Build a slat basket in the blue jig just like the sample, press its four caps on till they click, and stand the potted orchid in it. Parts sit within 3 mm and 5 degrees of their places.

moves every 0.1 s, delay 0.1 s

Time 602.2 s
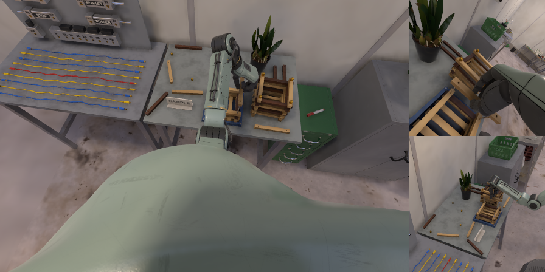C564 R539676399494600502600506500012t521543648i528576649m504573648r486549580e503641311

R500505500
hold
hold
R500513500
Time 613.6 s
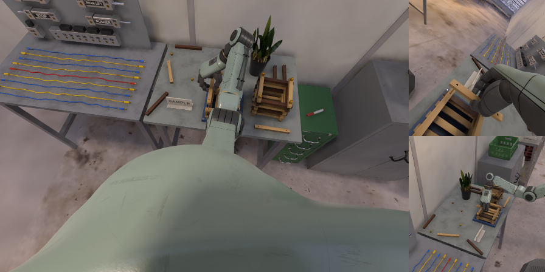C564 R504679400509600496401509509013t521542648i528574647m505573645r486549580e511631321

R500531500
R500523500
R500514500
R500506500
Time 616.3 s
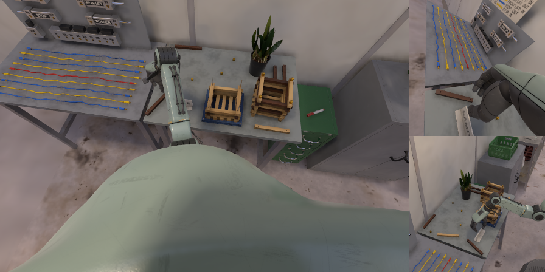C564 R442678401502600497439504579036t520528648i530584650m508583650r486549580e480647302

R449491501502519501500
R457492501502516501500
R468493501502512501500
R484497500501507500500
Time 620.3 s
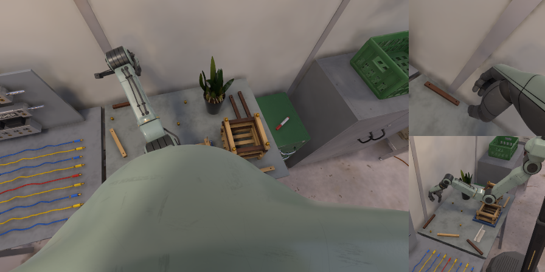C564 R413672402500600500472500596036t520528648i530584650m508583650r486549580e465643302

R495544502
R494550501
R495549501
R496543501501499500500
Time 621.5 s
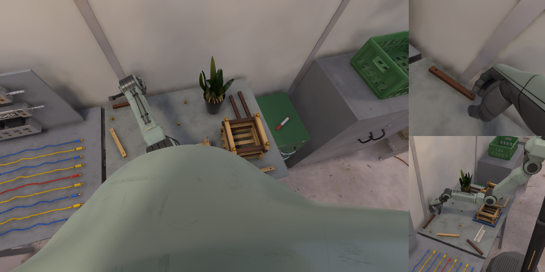C564 R410705403501600500472500596036t520528648i530584650m508583650r486549580e465644300

Rt500506501i498501500m498502500
Rt500511500
Rt501511499i498501500m498502500
Rt502513498i498501500
Rt502513498m499500500
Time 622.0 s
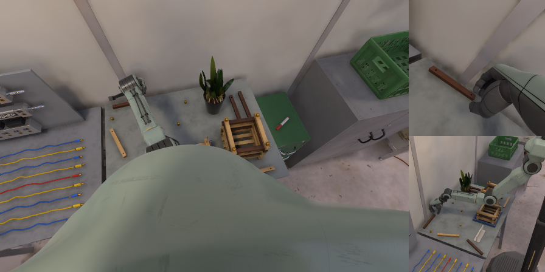C564 R410705403501600500472500596028t520537648i529584650m506585650r486549580e465644300

Rt502512498
Rt502512498
Rt502512497
hold
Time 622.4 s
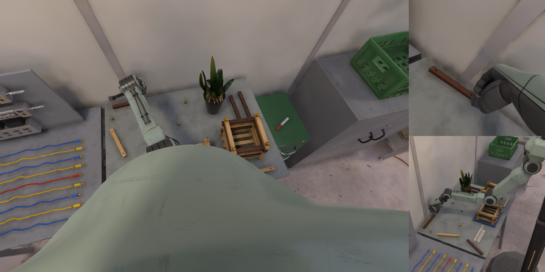C564 R410705403501600500472500596013t523553646i527585649m505585650r486549580e465644300

Rt501505498
hold
hold
R498509501
R496518503
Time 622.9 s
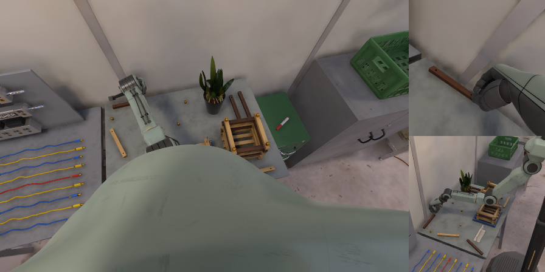C564 R410705403501600500472500596005t524560643i527585649m505585650r486549580e465644300

R496519502
R497515500500500501500
R494508492
R490502484
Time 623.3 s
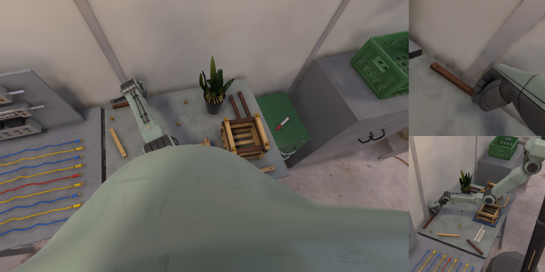C564 R409713403500600500471500596005t524560643i527585649m505585650r486549580e464643302

R488501481
R489500483
R493498490
R498495497
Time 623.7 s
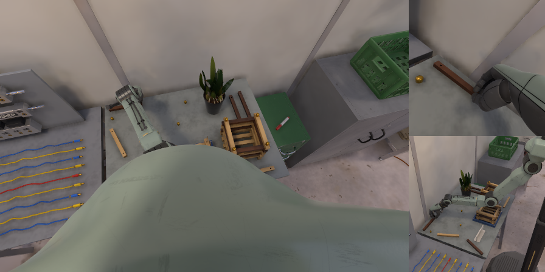C564 R404713397500600500471500596006t524560643i527585649m505585650r486549580e463646297

R500486500
R500480500
R500485500
hold
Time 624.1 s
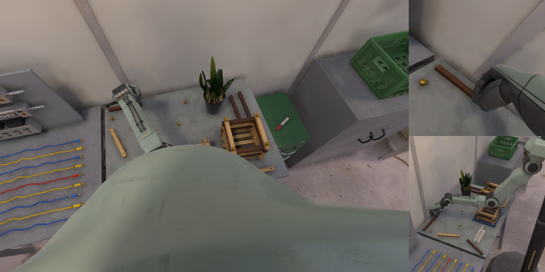C564 R403708395500600500472500596006t524560643i527585649m505585650r486549580e463647295

hold
hold
hold
hold
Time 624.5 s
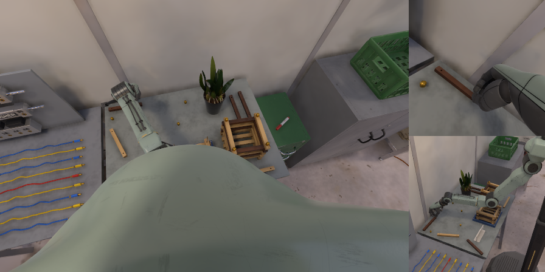C564 R403707395500600500471500596006t524560643i527585649m505585650r486549580e463647295

R490500500t495471505i504496500m503496500
R479500501t495468505i504498500m503499500
R473500501
R472500501t499488501m501501500
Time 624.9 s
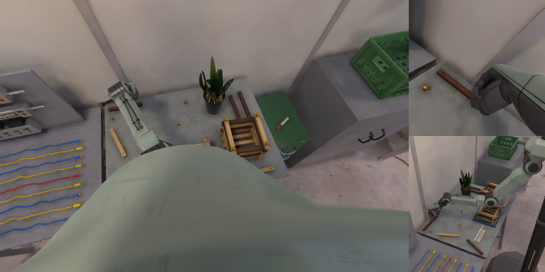C564 R399707396500600500471500596023t520540648i530583650m507583650r486549580e460645297

R473500501
R476500501
R480500501
R486500501
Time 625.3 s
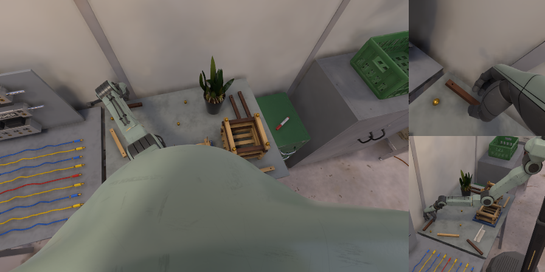C564 R389707396500600500472500596036t519529649i531583650m508584650r486549580e452638301

R492499500
hold
hold
R501500500
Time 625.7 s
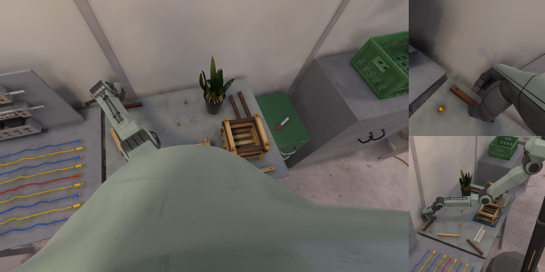C564 R383707396500600500471500596036t519528649i531583650m508584650r486549580e450635302

hold
hold
hold
hold
R503509505500503500500
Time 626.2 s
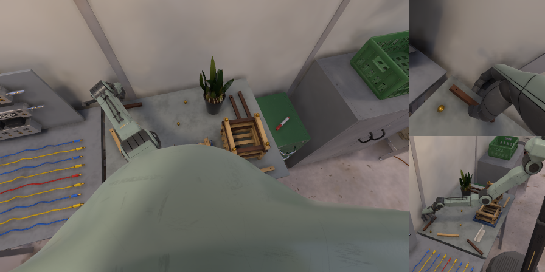C564 R383707396500600500471500596036t519528649i531583650m508584650r486549580e450635302

R505519509500506500500
R503522507500505500500
R501519503
R500511501
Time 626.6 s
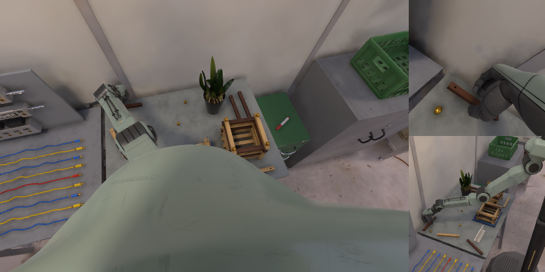C564 R385715399500600500478500597035t519528649i531583650m508582650r486549580e447630306

hold
Rm500502500
hold
Rt501509500i497496500m498500500
Rt501511499i498492498
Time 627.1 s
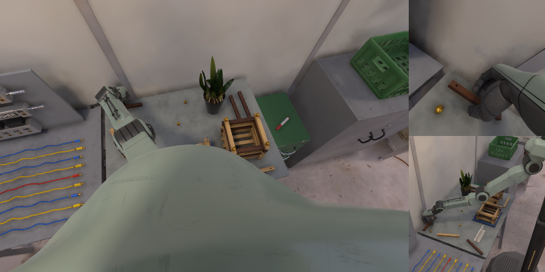C564 R385716399500600500478500597035t519528649i531583650m508582649r486549580e446628307

Rt501514498i498492498m498496501
Rt502514497i499492498m498492497
R501500500t502513497i499492497m498492497
Rt502513497i500492497m499492497
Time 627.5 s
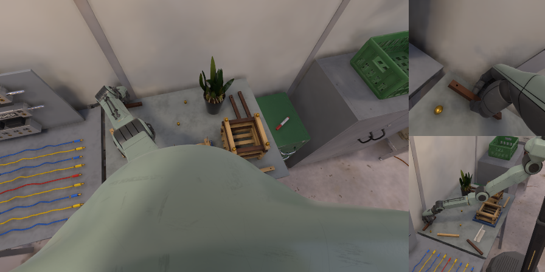C564 R385716399500600500478500597015t521542647i528576648m505577648r486549580e446628307

Rt501514496m500492496
Rt501516496i500493498
Rt500516495
hold
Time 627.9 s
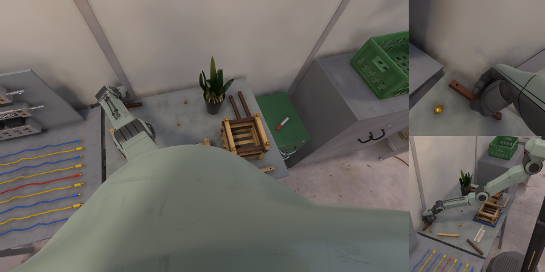C564 R385716399500600500477500597013t521543648i529575647m505575647r486549580e446628308

hold
R502491499
R504481499
R508477498500501500500
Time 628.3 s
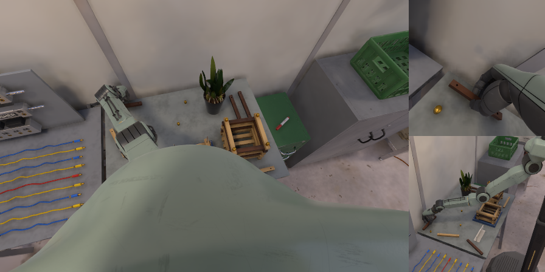C564 R385715399500600500478500597013t521543648i529575648m504575647r486549580e447630306

R516482494
R523488491
R526490490499501499500
R531488489
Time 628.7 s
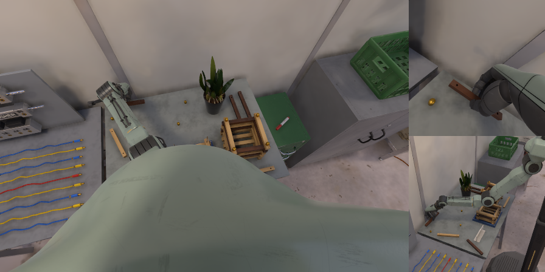C564 R391707396500600500478500598013t521543648i529575648m504575647r486549580e454640300

R537486487499501500500
R542486485499502500500
R546485483499502500500
R548484483498502500500
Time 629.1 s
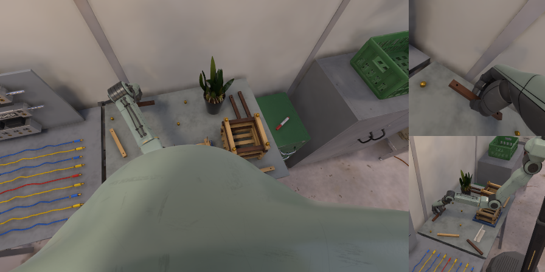C564 R407701391500600500481500598013t521543648i529575648m504575647r486549580e465650291

R548483483498502499500
R548483483498502499500
R549484483
R549484483499502499500
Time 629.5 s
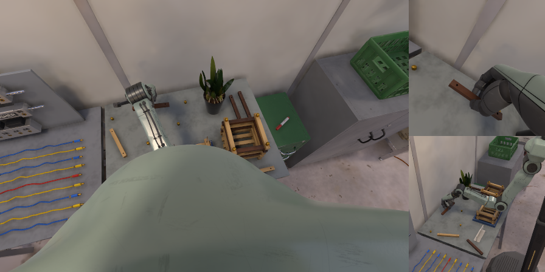C564 R431692382499600498484501599013t521543648i529575648m504575647r486549580e477657281

R549484482498502499500
R549483482498502499500
R549483483498502499500
R548484483498502500500
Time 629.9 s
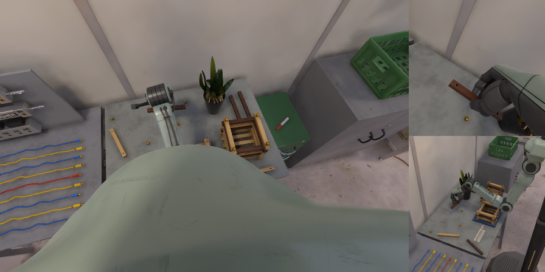C564 R452684374499600498486502599013t521543648i529575648m504575647r486549580e485661273

R548484483499502500500
R549483483499502499500
R549483483498502499500
R549484483498502499500
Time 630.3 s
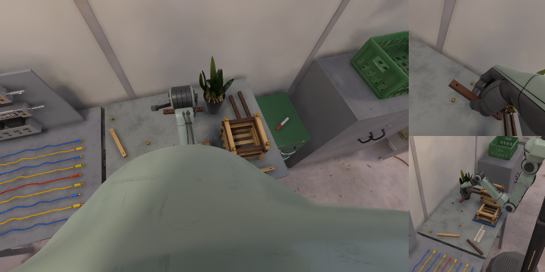C564 R473677367499600497489503599013t521543648i529575648m504575647r486549580e492663267

R548484483498502499500
R545485484498502499500
R537487488499502500500
R526491492
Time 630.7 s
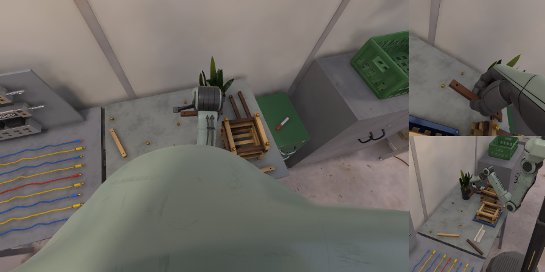C564 R493670359499600496492504600013t521543648i529575648m504575647r486549580e496664264

R513496496499501499500
hold
hold
hold
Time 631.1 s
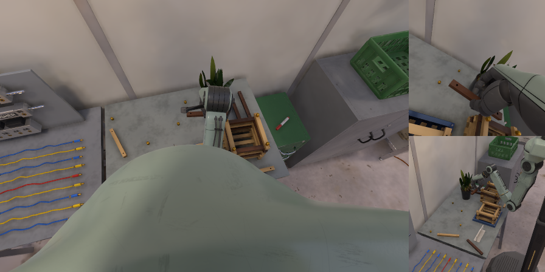C564 R498668358499600495493505600013t521543648i529575648m504575647r486549580e497664264

B498500501
B492500504
B482500509
B470500515
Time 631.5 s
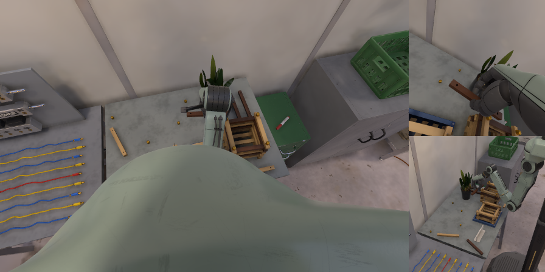C564 R498669357499600495493505600013t521543648i529575648m504575647r486549580e497663264

B460499520
R500498496 B453499524
B448499526
B444498527
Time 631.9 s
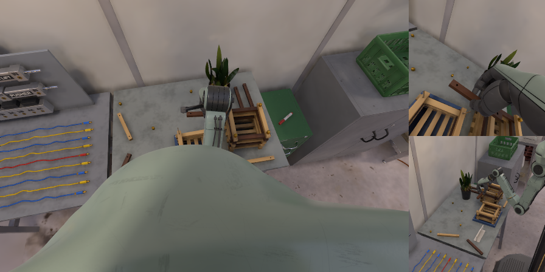C564 R498668358499600495493505600013t521543648i529575648m504575647r486549580e497664268

B443498528
B444498525
B447499523
B453499521
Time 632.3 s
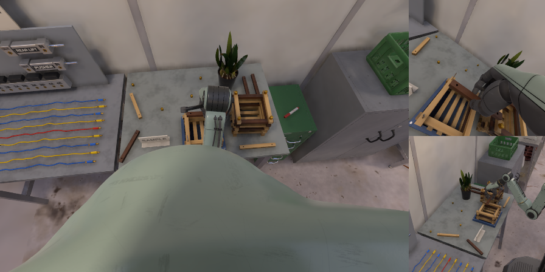C564 R498668358499600495493505600013t521543648i529575648m504575647r486549580e497664265

B460499519
B469499514
R500501502 B480500508
B491500503
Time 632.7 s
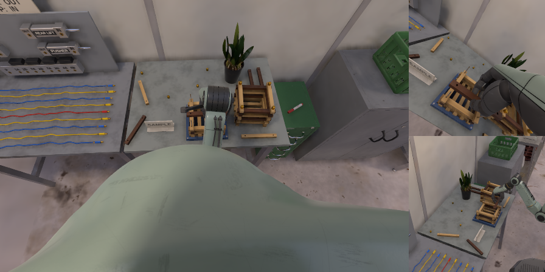C564 R498668358499600495493505600013t521543648i529575648m504575647r486549580e497664265

hold
R500501503
hold
hold
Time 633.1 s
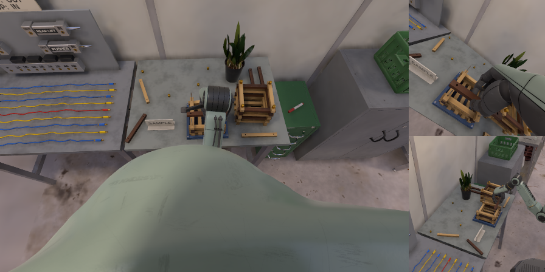C564 R498669358499600495493505600013t521543648i529575648m504575647r486549580e497664264

hold
hold
hold
R498505503
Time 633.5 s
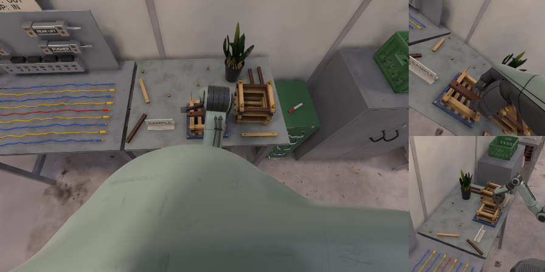C564 R498668358499600495493505600013t521543648i529575648m504575647r486549580e497664265

R496508504500499500500
R496508503
R497506502
hold
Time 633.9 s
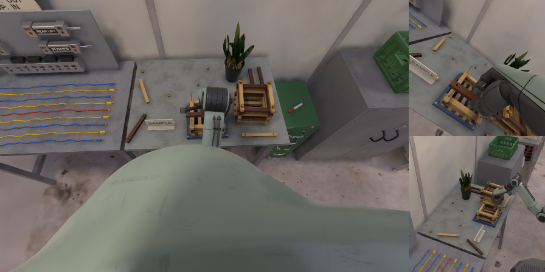C564 R497671359499600495492505600013t521543648i529575648m504575647r486549580e497664264

hold
hold
hold
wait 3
R502506500499500500500
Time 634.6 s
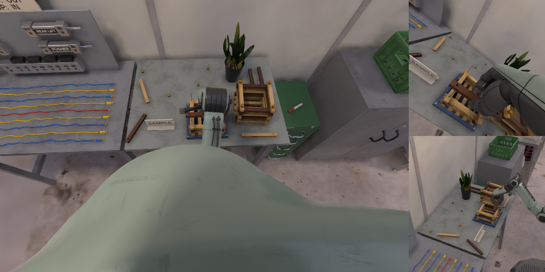C564 R496672359499600495492505600013t521543648i529575648m504575647r486549580e497664264

R504512499498500501500
R503512499498500501500
R501509499
R500507500
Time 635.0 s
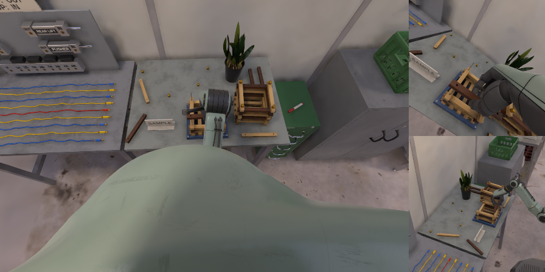C564 R497676359498600493492507599013t521543648i529575648m504575647r486549580e497664263

R500507500
hold
R500502499
hold
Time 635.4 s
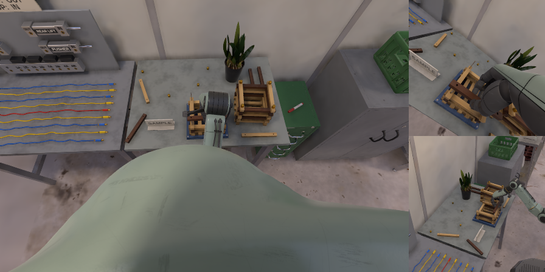C564 R498678359498600492492507599013t521543648i529575648m504575647r486549580e497664261

hold
R500509500
R500519500
R500524500
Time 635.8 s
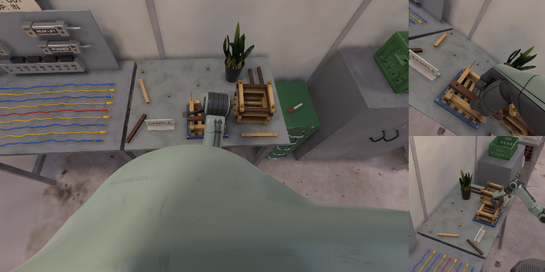C564 R498680359498600492492507599013t521543648i529575648m504575647r486549580e497664260

R500523500
R500517500
R500510500
R500505500
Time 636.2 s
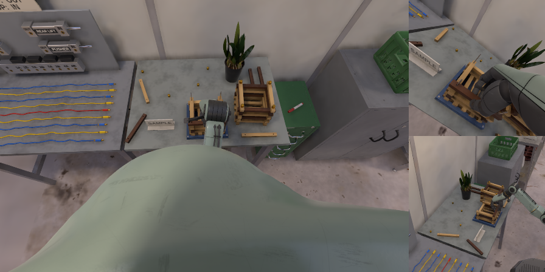C564 R498690359498600492492508599013t521543648i529575648m504575647r486549580e496665256

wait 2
Rt500508498i500496499m500497499
Rt500499500i500499500m500499500
Ri500501500m500501500
hold
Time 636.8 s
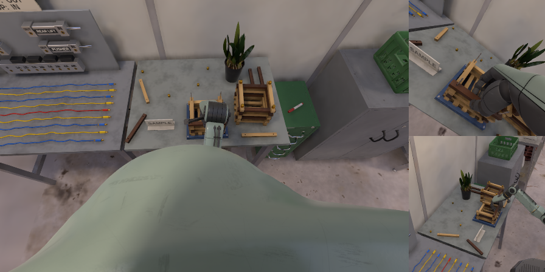C564 R498691359498600493492507599014t521542648i529575648m504575647r486549580e496665255

Rt500500499i500502500m500501500
R500498500t500499500m500502500
R502487503t500495500i500505500m500506500
R506476508500499500500t499490500i501508501m501509501
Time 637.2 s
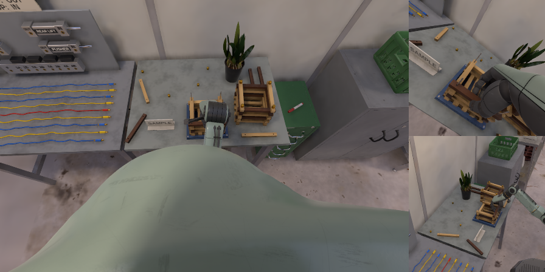C564 R498691359498600492492507599017t521540648i529577648m504576647r486549580e496665255

R515475522501497500500t499490500m502508502
R523480535501495500500i501505501m503504502
R527482540501494500500i501502501
R528483540502494500500t500498501i501500501m502499501
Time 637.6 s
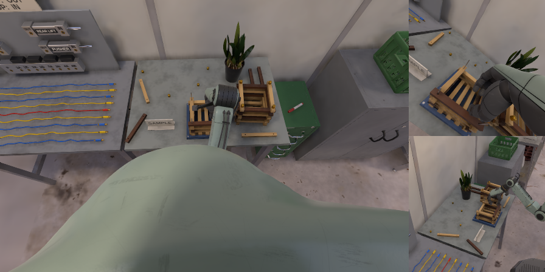C564 R505680370499600494486506599036t519530648i530585649m507586649r486549580e499663268

R528482540503494499500i501499501m501498501
R528482540503494499500i500498500
R528482540503495500500i500498500m500499500
R527483540503495500500
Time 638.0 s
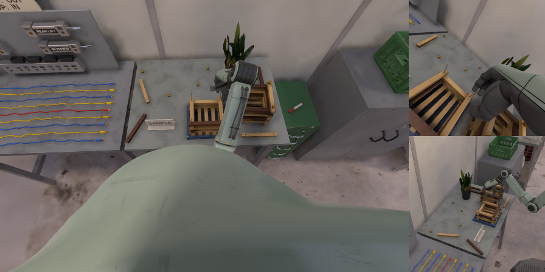C564 R517672388499600496477503597036t519528649i531584650m508584650r486549580e507656287

R527486540503494499500
R526491538502494499500
R518505526502496500500
R509517512
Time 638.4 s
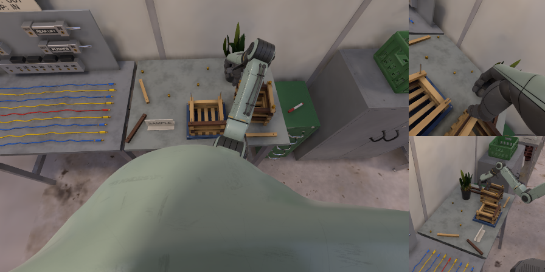C564 R529667405500600499468501595036t519529649i531583650m508584650r486549580e515645303

R503515503
R500505500
hold
hold
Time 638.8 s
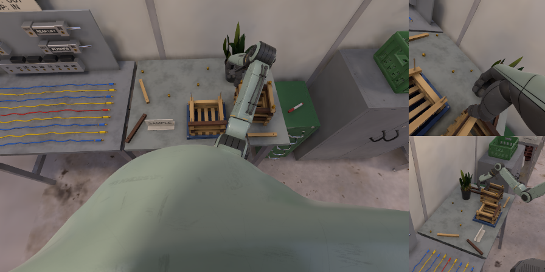C564 R530672407500600500468500595036t519528649i531583650m508584650r486549580e517644305

hold
B505500494
B513500483
B522499471
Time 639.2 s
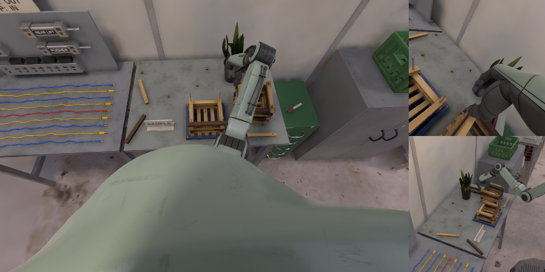C564 R530672408500600500468500595036t519528649i531583650m508584650r486549580e516644305

R501502503 B530499460
R502502503 B537498452
B543498446
B546498443
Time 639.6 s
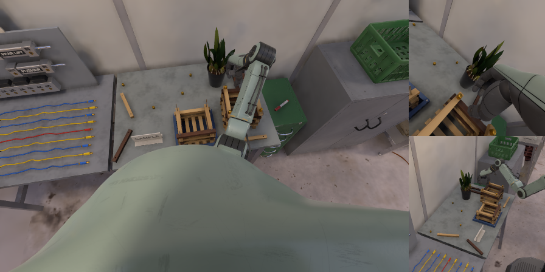C564 R530672407500600500468500595036t519528649i531583650m508584650r486549580e516644302

R501500500 B546497440
B545497440
B543498446
R500500499 B538498454
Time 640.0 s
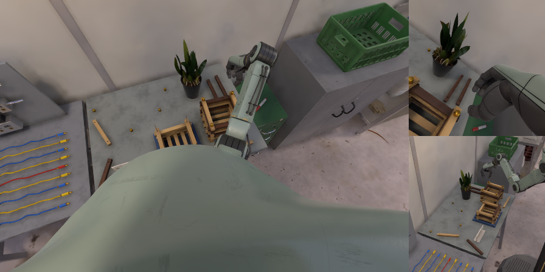C564 R531672407500600500468500595036t519528649i531583650m508584650r486549580e516644302

B532499459
B524499470
R499499498 B515499480
R499498498
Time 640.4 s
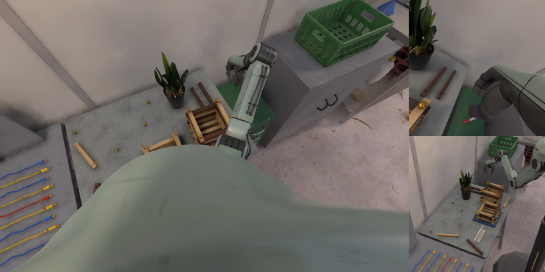C564 R531673407500600500468500595036t519528649i531583650m508584650r486549580e517644303

R498498498
hold
hold
hold
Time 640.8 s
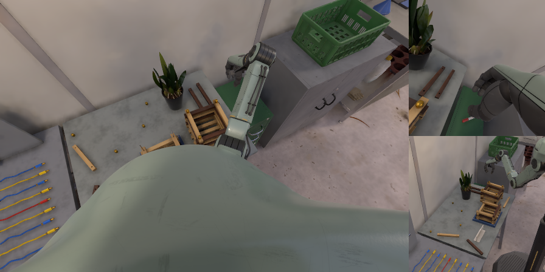C564 R530672407500600500468500595036t519528649i531583650m508584650r486549580e517644305

hold
hold
hold
hold
